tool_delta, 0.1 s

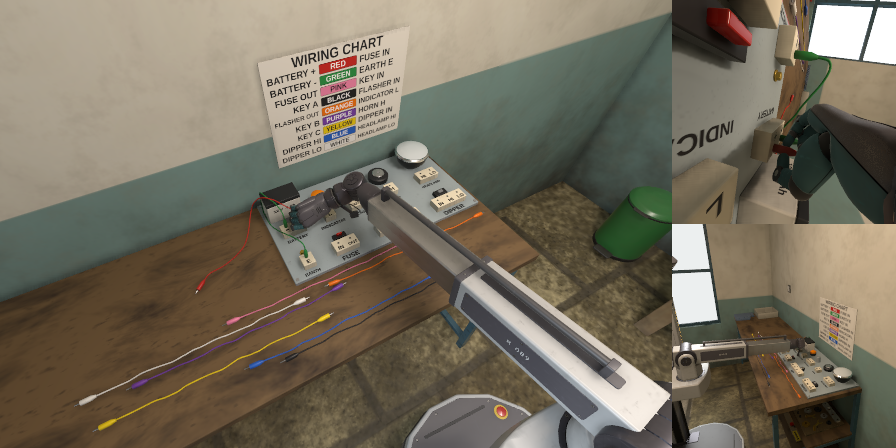R -155 790 698, -71 56 43, -54 -4 -84, 0, tips 15 35 105, 19 59 104, 7 33 78, -8 30 70, -18 31 62. Base. Camera 841, -2 76 65, 100 3 0

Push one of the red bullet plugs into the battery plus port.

R500500500500500500500t500496500i500503500m500500500r500500501l501500501 B500500500
